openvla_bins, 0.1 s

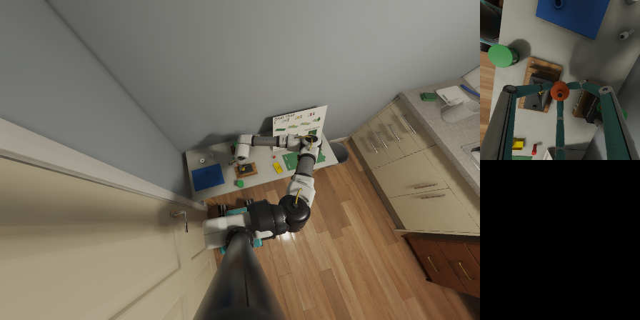R -5 24 1192, -6 24 97, -6 -97 23, 33, tips 0 -22 198, 19 12 199, -20 12 199. Camera 1211, 0 -36 -93

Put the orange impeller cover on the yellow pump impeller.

133 131 128 122 124 107 26 128 128 128 128 128 128 128 128 128
